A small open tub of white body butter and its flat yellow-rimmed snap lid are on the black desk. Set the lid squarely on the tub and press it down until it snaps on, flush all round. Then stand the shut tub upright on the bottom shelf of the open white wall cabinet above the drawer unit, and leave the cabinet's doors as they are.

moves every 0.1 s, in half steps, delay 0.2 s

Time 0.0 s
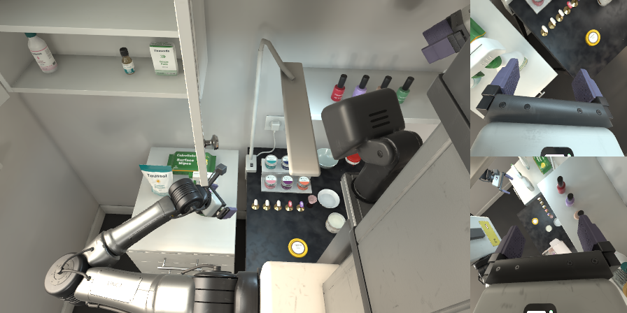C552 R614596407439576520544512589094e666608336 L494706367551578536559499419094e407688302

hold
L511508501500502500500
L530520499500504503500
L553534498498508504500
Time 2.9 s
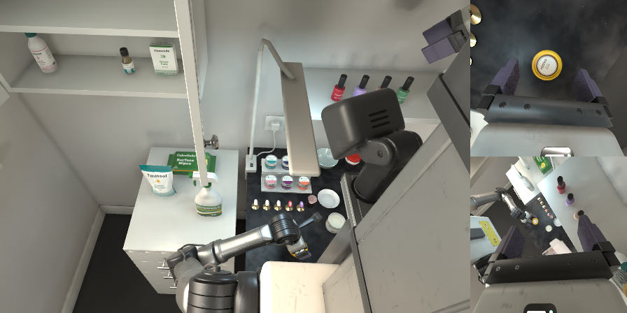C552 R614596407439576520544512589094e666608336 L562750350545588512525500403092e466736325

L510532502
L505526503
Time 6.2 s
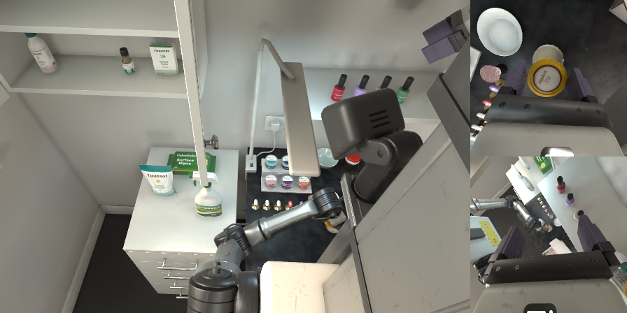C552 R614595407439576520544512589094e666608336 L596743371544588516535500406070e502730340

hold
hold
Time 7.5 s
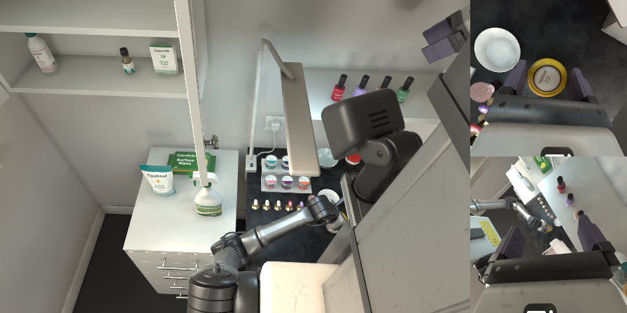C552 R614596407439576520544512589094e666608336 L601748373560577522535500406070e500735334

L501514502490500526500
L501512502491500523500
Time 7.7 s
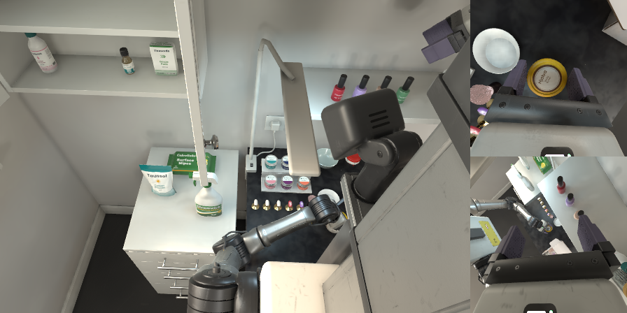C552 R614596407439576520544512589094e666608336 L602749373557579522535500406070e502734335

L499508498496500514500
hold
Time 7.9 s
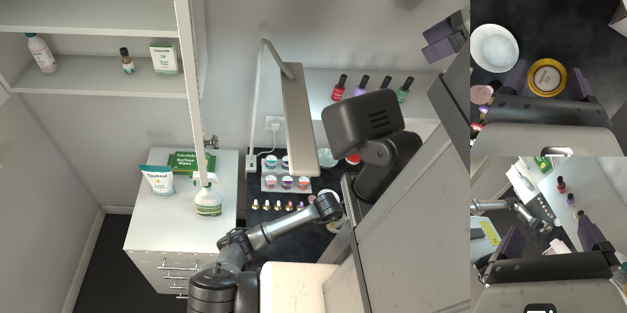C552 R614596407439576520544512589094e666608336 L602750373549585518535500406070e505732338

hold
L499508498
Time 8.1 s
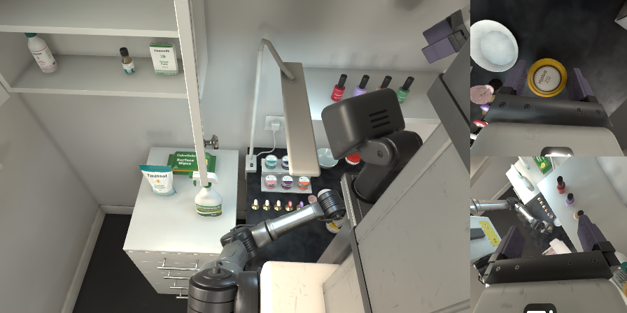C552 R614595407439576520544512589094e666608336 L603751373544588517535500406070e507730339

L500514500
L500518500
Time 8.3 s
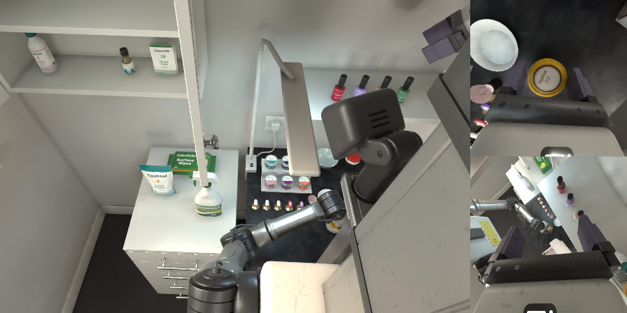C552 R614596407439576520544512589094e666608336 L602751373544588517535500406070e507730339

L500524500
L499528498
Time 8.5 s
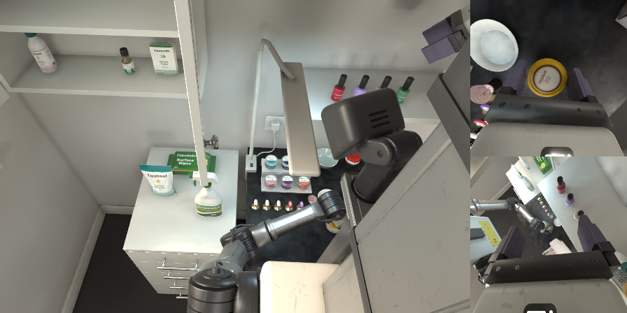C552 R614596407439576520544512589094e666608336 L602751373544588517535500406070e507730339

L499530498
L499528498
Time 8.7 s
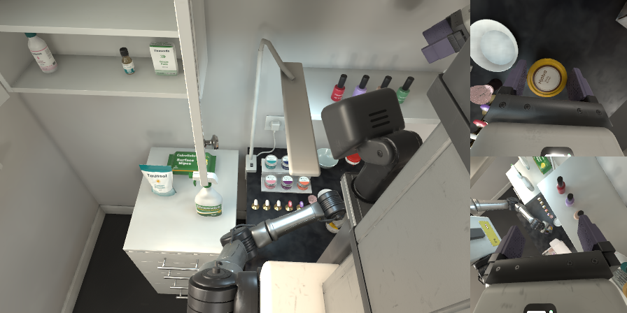C552 R614596407439576520544512589094e666608336 L603751373544588517535500406070e507730339

L499524498
L499520498
L499518498
L499516498
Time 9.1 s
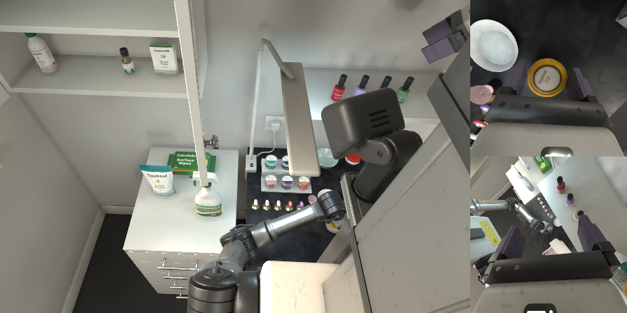C552 R614596408439576520544512589094e666608336 L603751373545588517535500406070e507730339

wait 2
L499508498
L499502498498500501516
L499500498
hold
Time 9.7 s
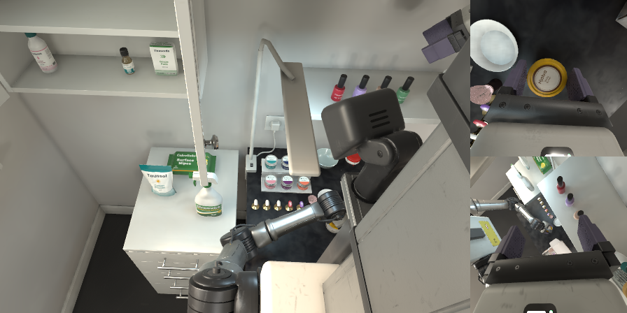C552 R614596407439576520544512589094e666608336 L603751373544588517535500406070e507730339

hold
hold
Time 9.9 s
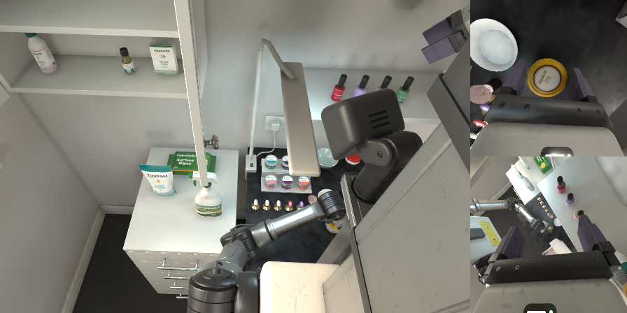C552 R614596407439576520544512589094e666608336 L602751373544588516535500406070e507730339

hold
hold
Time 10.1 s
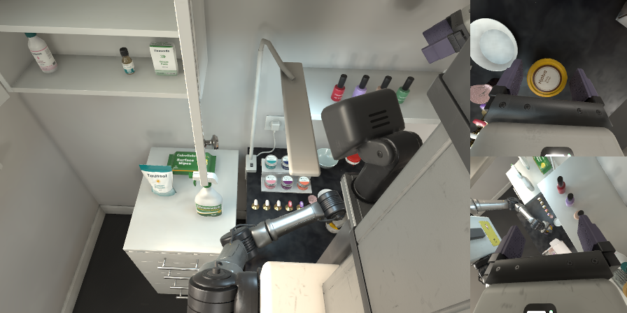C552 R614595407439576520544512589094e666608336 L602751373544588516535500406086e507730339

L500502500502500493500
L501502502505500488500e486514483
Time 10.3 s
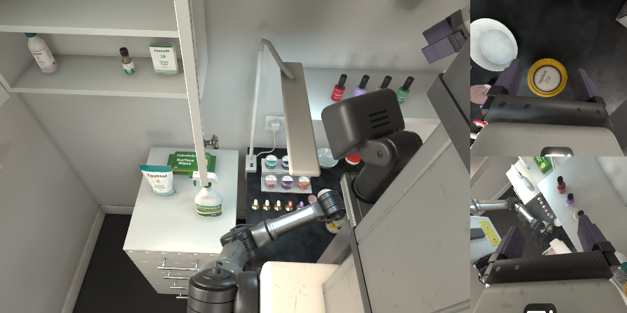C552 R614595407439576520544512589094e666608336 L602751373544588516535500406086e507730339

L500504500508500481500
L502506499510498474500
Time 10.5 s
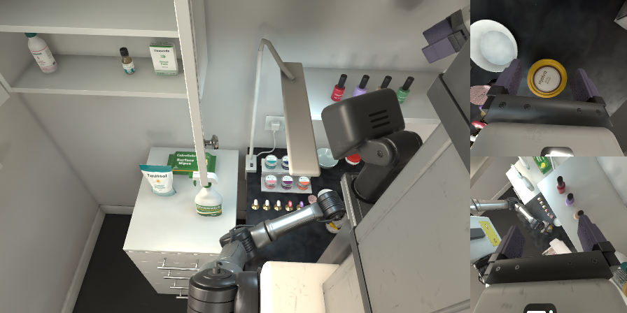C552 R614595407439576520544512589094e666608336 L602751373547587517535500406086e506731339

L500508500510498471500
L500508500511500470500
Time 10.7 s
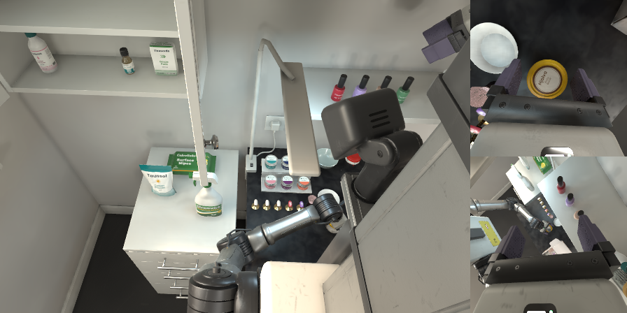C552 R614595407439576520544512589094e666608336 L603752373554582520535500406086e504733336

L501508502512500467500
L500506500512500467500
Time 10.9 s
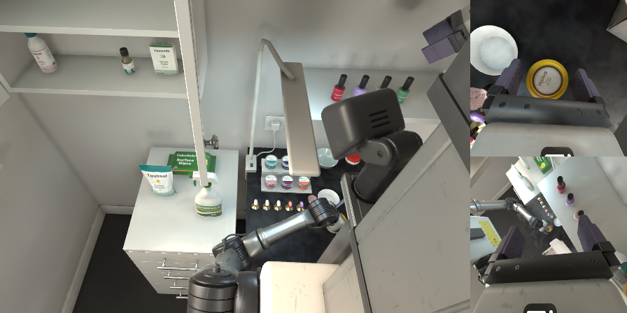C552 R614596407439576520544512589094e666608336 L603753373562575524536500407086e501735333

L500506500513500469500
L500506500513498469500
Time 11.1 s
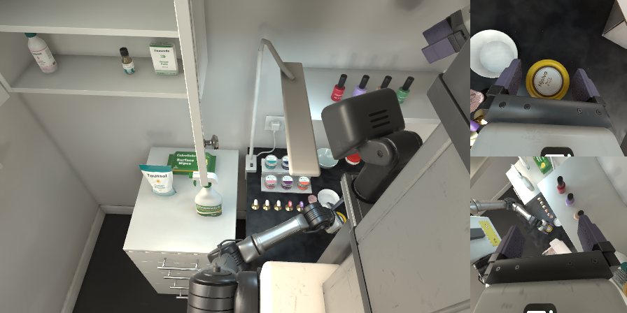C552 R614596407439576520544512589094e666608336 L603753373571565527536500407086e497738329

L500506500510498468500
L499506498511500470500
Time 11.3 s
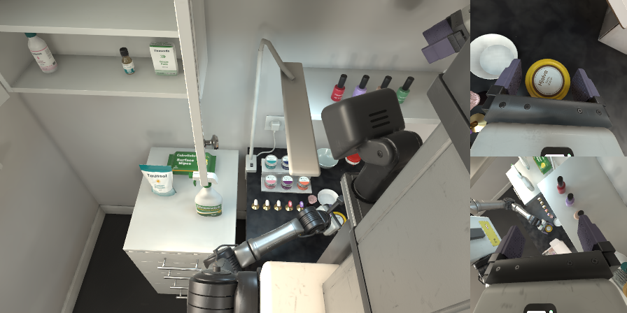C552 R614596407439576520544512589094e666608336 L603754373578555530536500407086e494740326

L497504500511500473500
L497504500508500475500
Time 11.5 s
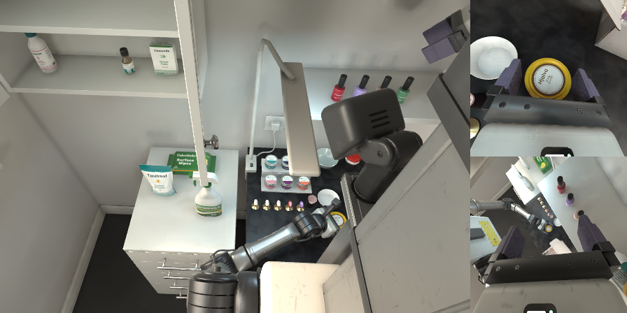C552 R614596407439576520544512589094e666608336 L603755373584544533537500407086e492742322

L500502500506500482500
L498502501504498489500
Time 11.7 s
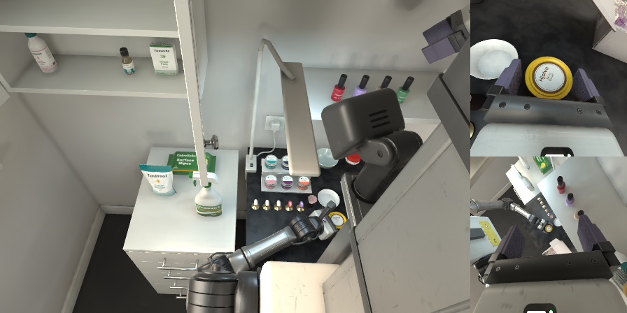C552 R614596407439576520544512589094e666608336 L602755373588534535537500407086e489742320

L498502501502498493500e500504490
L500500500
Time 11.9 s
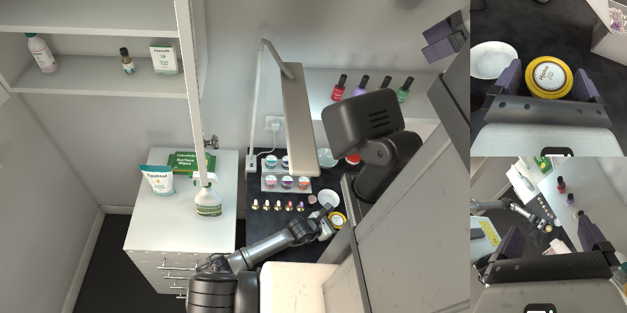C552 R614596407439576520544512589094e666608336 L602755373589528535537500407086e488742320

hold
L500500500500502500460
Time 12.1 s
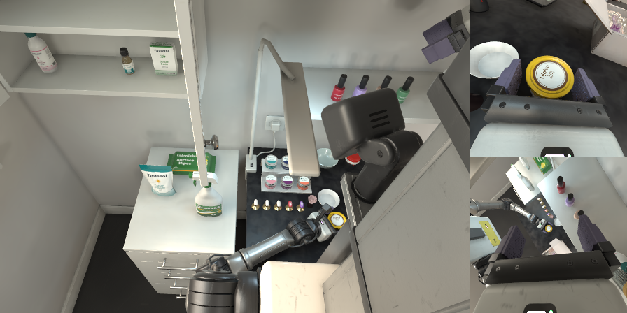C552 R614596407439576520544512589094e666608336 L602755373590526536537500407086e488743319

L500500500500502500460
L500500500500500500460
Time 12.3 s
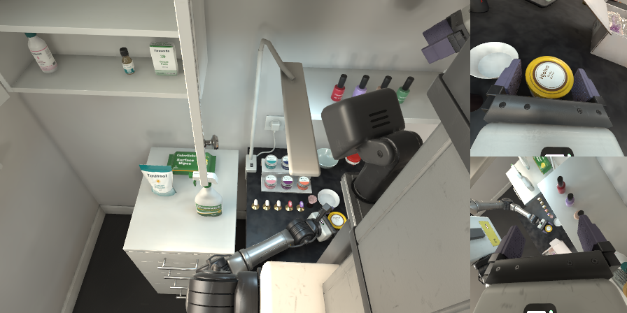C552 R614596407439576520544512589094e666608336 L602755373590525536537500407086e488743319

L502500499500500500460
L500500500500500500460
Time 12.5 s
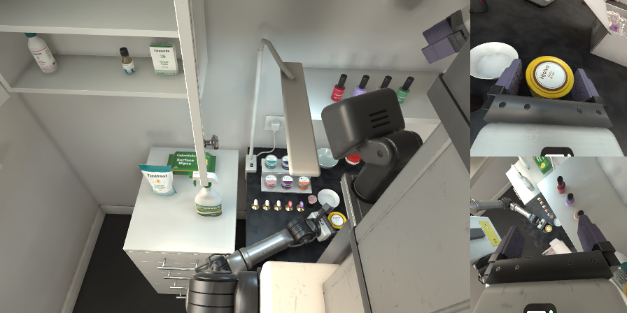C552 R614596407439576520544512589094e666608336 L602755373590525535537500407080e488742320

L498500501500500500490
L498500501500500500490
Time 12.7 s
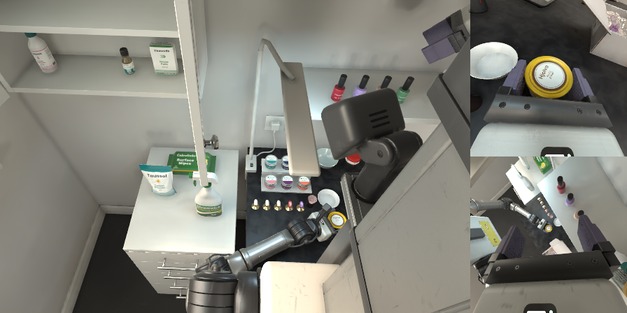C552 R614596407439576520544512589094e666608336 L602755373590525535537500407071e488743319

L500500500500500500490
hold
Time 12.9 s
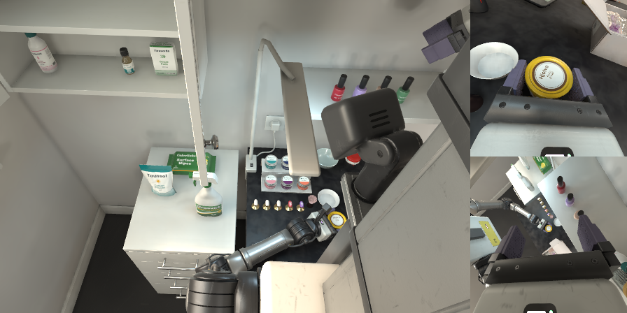C552 R614596407439576520544512589094e666608336 L602755373590525535537500407071e488743319

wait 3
L502486499
L502470499
L500460500
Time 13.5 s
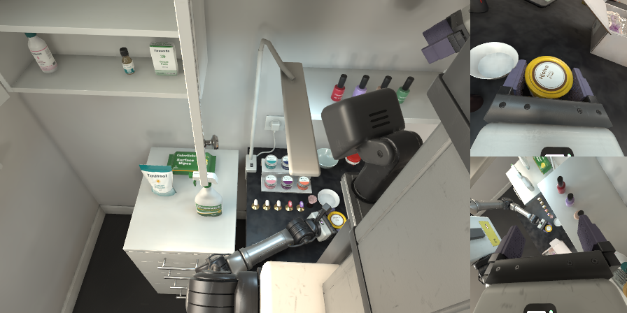C552 R614596407439576520544512589094e666608336 L602755373590525535537500407071e488743320

L500458500
L500464500
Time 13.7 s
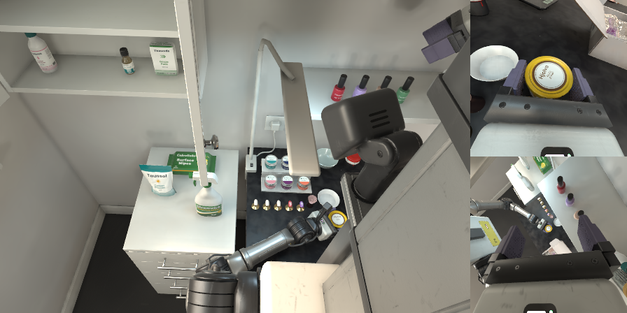C552 R614596407439576520544512589094e666608336 L602752373590525535537500407071e488743319

L500474500
L500486500500500500500
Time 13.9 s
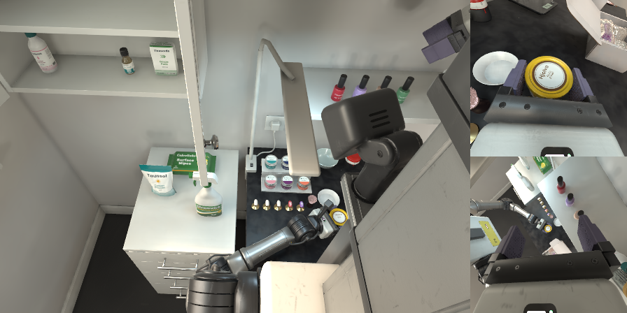C552 R614596407439576520544512589094e666608336 L602748373590526535537500407071e489743319

L501494502
hold
